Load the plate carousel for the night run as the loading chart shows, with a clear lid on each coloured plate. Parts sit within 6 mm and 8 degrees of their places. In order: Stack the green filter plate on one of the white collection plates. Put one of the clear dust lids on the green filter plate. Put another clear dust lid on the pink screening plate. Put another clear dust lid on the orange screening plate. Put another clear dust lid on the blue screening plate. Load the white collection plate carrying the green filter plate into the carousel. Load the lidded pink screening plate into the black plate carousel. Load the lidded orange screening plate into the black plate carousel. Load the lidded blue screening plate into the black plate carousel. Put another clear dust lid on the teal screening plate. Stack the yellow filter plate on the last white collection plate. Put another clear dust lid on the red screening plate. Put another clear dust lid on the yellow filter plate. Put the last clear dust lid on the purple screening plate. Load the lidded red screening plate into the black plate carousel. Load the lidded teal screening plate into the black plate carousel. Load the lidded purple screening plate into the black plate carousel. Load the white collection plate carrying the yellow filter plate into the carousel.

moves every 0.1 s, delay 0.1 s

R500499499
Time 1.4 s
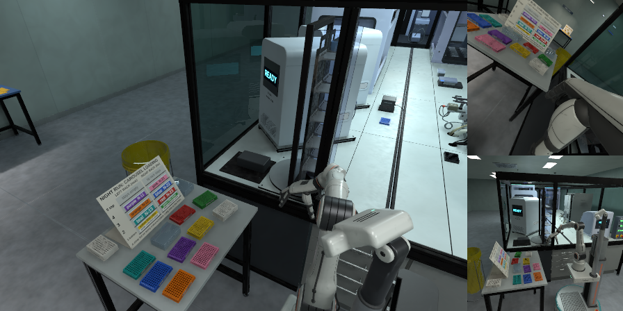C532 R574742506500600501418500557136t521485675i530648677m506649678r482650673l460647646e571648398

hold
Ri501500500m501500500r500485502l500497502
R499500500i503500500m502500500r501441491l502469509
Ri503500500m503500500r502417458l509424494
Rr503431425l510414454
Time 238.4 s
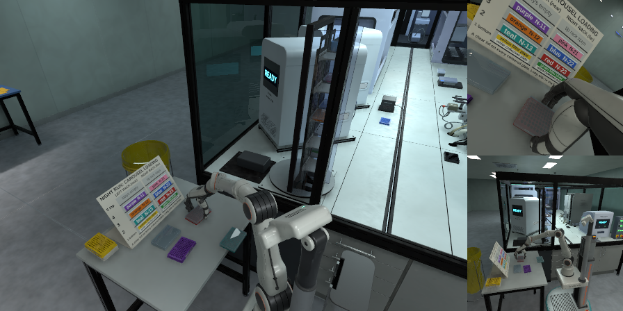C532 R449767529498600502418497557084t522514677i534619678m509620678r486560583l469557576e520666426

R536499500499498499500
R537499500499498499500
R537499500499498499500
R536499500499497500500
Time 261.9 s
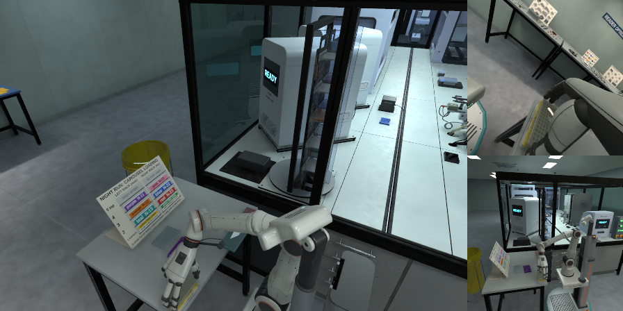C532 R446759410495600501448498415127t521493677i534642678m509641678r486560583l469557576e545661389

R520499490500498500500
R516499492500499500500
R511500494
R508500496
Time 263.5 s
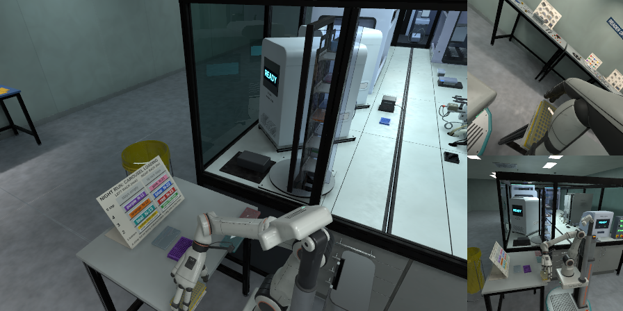C532 R455759405495600501450498413136t521487676i534645678m509646678r486559585l469557578e553663383

Rr500500503l501500502
R500499501l501500502
Rr500500503l501500502
R500494500r500500503l500500502
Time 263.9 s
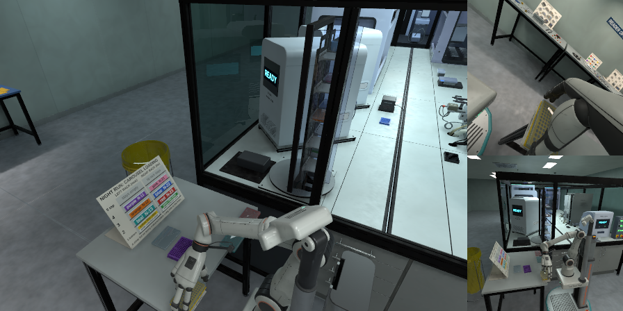C532 R455759405495600501450498413136t521487676i534644678m509646678r486559589l469557580e553663383

R500486500r500500503l500500502
R496482508t500499499i500503499m500501500l500500502
R489484522r500499502l501500502
R481490536499499499500l501499502
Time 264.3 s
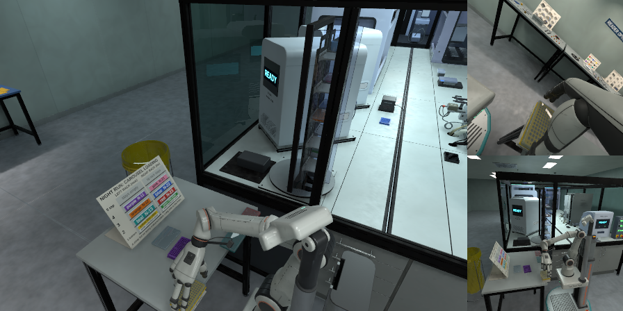C532 R452752411494600501451498413136t522487675i534645678m509647678r486558593l470556583e551663384

R475496546t500499500
R472500551r500499501
R472500552500500499500
R472500553
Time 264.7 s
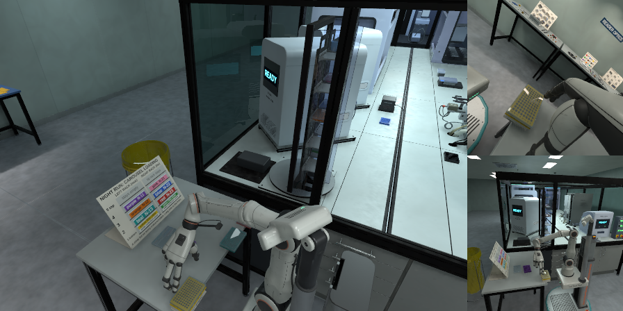C532 R441751430496600499451497413136t521486676i534645678m509647678r486557594l470556584e531660398

R472501552501499499500
R471501553
R472501552501500499500
R472500551
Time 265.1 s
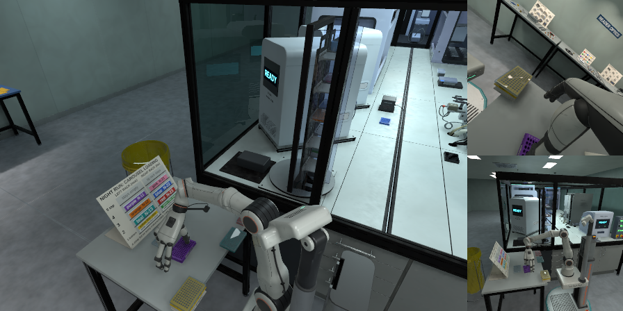C532 R427751456498600498452498412136t522486676i534645678m509647678r486557594l470556584e513664416

R472500552501499500500
R473501550
R476503546501500500500
R479507539
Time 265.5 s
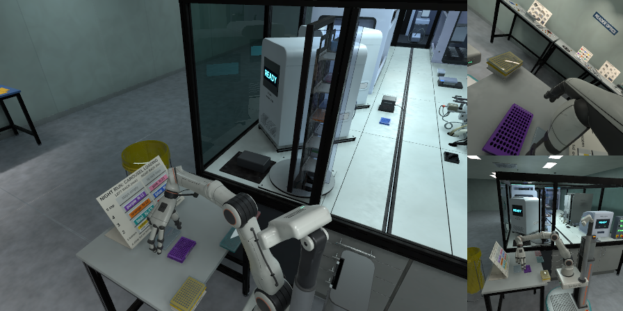C532 R415752477499600497453497412136t521486676i534645678m509647678r486557594l470556584e498676433

R483513531
R488517523502499500500
R492518515
R496515508501500501500
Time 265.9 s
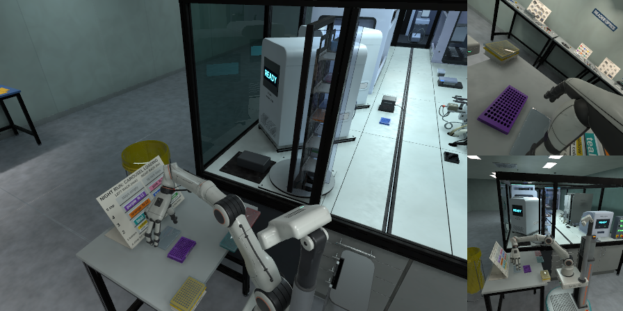C532 R410758485500600498454498411136t522486676i534645678m509647678r486557594l470556584e490685443

R499510504
R500506501
hold
hold
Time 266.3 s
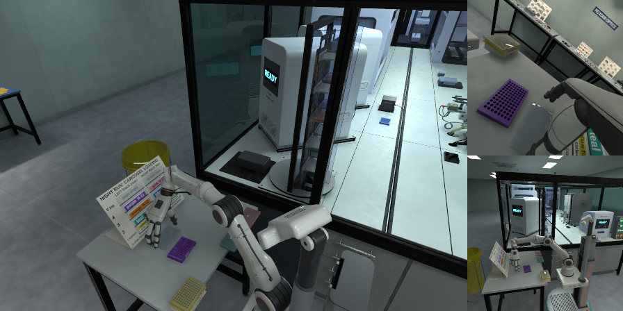C532 R409762486499600498454498411136t522486676i534645678m509647678r486557594l470556584e490686443

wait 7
R501499499
hold
R501499499
R501499499
hold
R501500500
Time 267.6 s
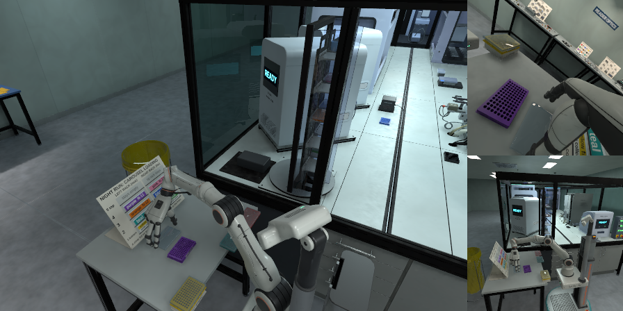C532 R409762486499600499454498411136t522486676i534645678m509647678r486557594l470556584e490686443

R502506503
R502512506
R502516506
R501515503
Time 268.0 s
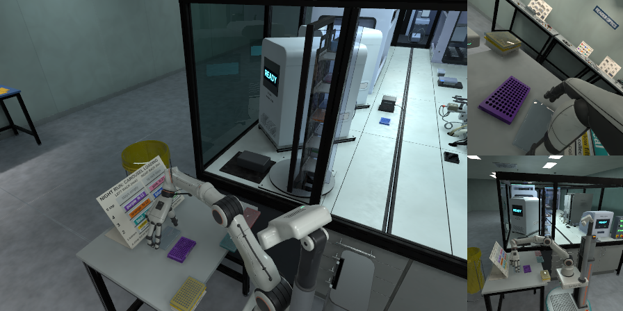C532 R410767488499600498453498411136t522486676i534645678m509647678r486557594l470556584e489688445

R501511500
R501506500
R501502500
hold
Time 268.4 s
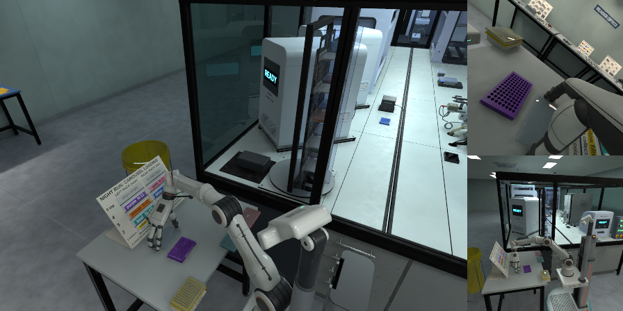C532 R410770489499600498454498411136t522486676i534645678m509647677r486557594l470556584e489688445

hold
Rm500500501
Rt500506501i500499500m500496501
Rt500508501i500493500m500493500
R501501499t500508501i500492500m500489500
Rt500508501m500494501
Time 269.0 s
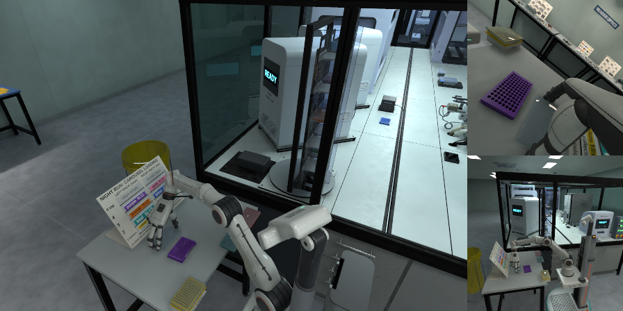C532 R410769489499600499454498411129t522490676i534638679m509642677r486557594l470556584e489688445

Rt500503501i500505499m500494501
Rt500506501i500500501m500499500r500500499l500500499
Rt500507502i500497501m500498500r500500496l500500496
Ri500497500l501500496
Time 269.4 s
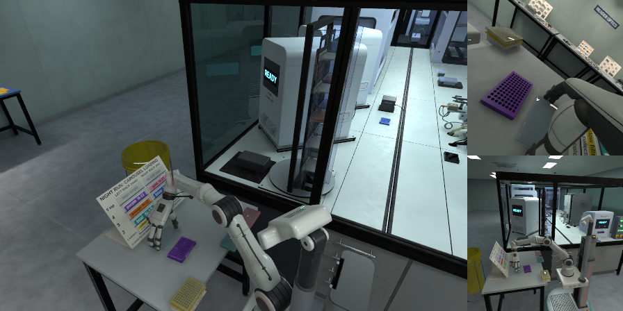C532 R410769489499600499454498411128t521491676i534640679m509641677r486557592l470556583e489688445

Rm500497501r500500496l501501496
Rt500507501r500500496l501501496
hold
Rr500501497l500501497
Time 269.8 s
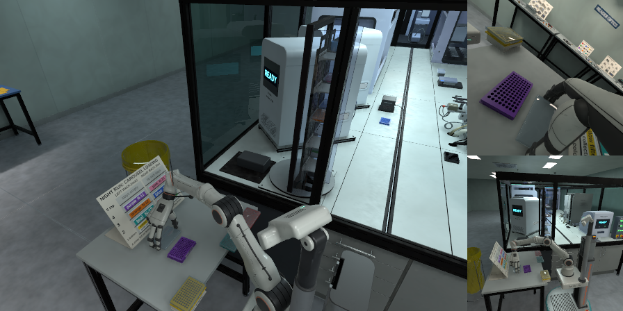C532 R410769489499600499454498411127t521492677i534640678m509641678r486557587l470557578e489688445

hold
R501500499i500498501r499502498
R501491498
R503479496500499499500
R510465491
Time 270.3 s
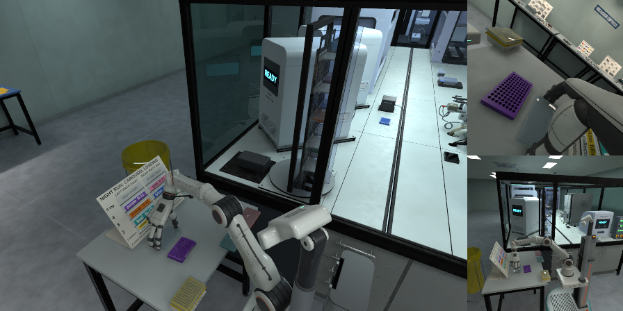C532 R410767488499600498454498411127t521493677i534641678m509641678r486559585l470558576e490687444

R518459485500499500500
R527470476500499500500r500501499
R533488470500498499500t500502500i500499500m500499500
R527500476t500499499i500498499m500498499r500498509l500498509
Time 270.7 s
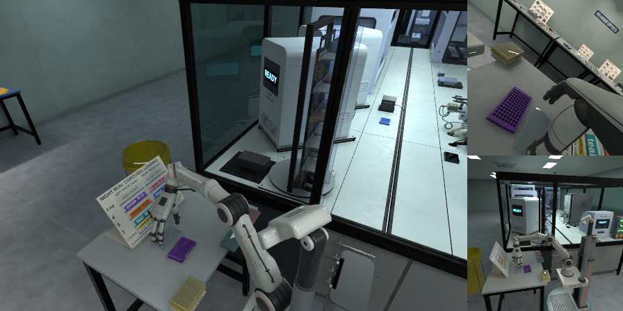C532 R419754480499600500455499411119t522498678i534638679m509638678r486559584l470558576e499675434

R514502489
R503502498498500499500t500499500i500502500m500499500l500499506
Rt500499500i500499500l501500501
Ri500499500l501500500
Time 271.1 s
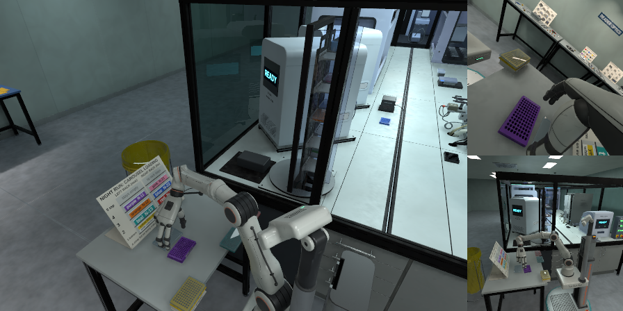C532 R424754476499600499456499410118t522497677i534638678m509636678r486557593l469556584e501674432

R501499499500500500500t500497500i500501500m500503500
R497497503500501500500t500492500i500508500m500508500
R492494509500503500500t500490499i500506501m500511500
R485496516500506500500
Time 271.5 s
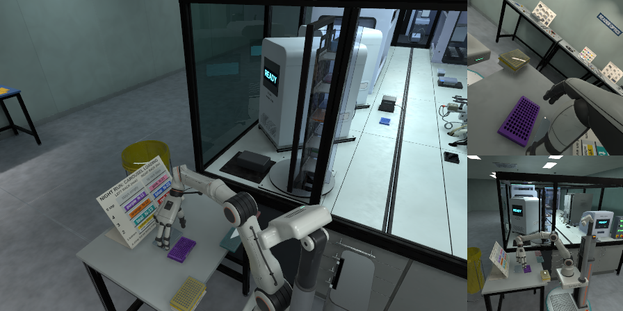C532 R423753477499600499455498411130t521491677i534642678m509642678r486557593l470555584e500675434

R480499521500508500500t500497499i500503499
R480507520501507501500
R484515515501505501500
R490518510501504501500
